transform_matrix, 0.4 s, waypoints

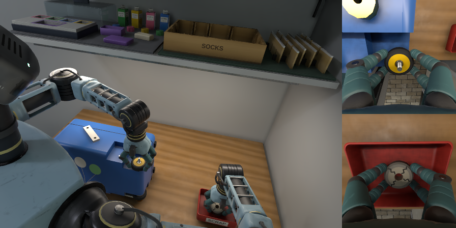R 502 -332 25, 12 4 -99, 36 -93 0, 40, tips 19 -29 131, 19 28 131, -19 28 131, -19 -28 131. L 370 -52 208, 11 3 -99, 34 -94 1, 39, tips 19 27 131, 19 -27 130, -19 -28 131, -19 29 131. Base. Camera -38 -393 774, 72 41 -56, 53 -84 8
right matrix: 0.926 0.360 0.116 0.502 0.357 -0.933 0.040 -0.332 0.122 0.005 -0.992 0.025; gripper: 0.040; thumb: 0.019 -0.029 0.131; index: 0.019 0.028 0.131; middle: -0.019 0.028 0.131; ring: -0.019 -0.028 0.131
left matrix: 0.932 0.344 0.113 0.370 0.343 -0.939 0.028 -0.052 0.116 0.013 -0.993 0.208; gripper: 0.039; thumb: 0.019 0.027 0.131; index: 0.019 -0.027 0.130; middle: -0.019 -0.028 0.131; ring: -0.019 0.029 0.131
base: 0.000 0.000 0.000

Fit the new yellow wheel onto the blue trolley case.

right matrix: 0.926 0.359 0.119 0.502 0.357 -0.933 0.039 -0.332 0.125 0.007 -0.992 0.024; gripper: 0.026; thumb: 0.018 -0.026 0.131; index: 0.020 0.024 0.130; middle: -0.018 0.025 0.131; ring: -0.018 -0.024 0.130
left matrix: 0.932 0.344 0.113 0.370 0.343 -0.939 0.027 -0.052 0.116 0.013 -0.993 0.206; gripper: 0.025; thumb: 0.018 0.027 0.131; index: 0.019 -0.025 0.131; middle: -0.019 -0.026 0.130; ring: -0.019 0.025 0.130
